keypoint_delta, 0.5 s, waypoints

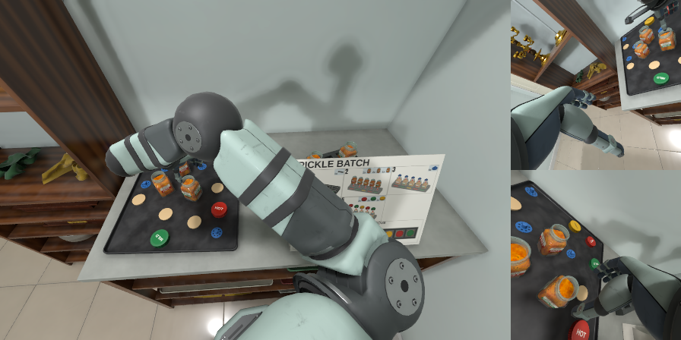R -222 490 423, 1 100 -1, 36 0 93, 66, tips 13 0 105, 18 79 106, 4 78 105, -11 79 102. L -382 319 33, 0 100 0, 62 0 -78, 81, tips 13 10 103, 18 -89 104, 3 -89 105, -11 -90 102. Base. Head -39 49. Camera 639, 0 75 66, 100 0 0

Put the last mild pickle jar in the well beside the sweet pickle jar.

R478500494501499495497500506t500500500i500500500m500500500r500500500 L501500500499500500499500500 B500500500 E500500
